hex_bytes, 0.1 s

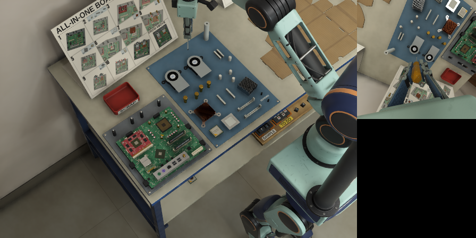R 10 1313 1031, 0 100 1, -14 1 -99, 18. Base. Camera 1521, -2 88 47, 100 2 0

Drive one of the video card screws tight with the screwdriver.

7808BC8198097F55D4FFF800800800
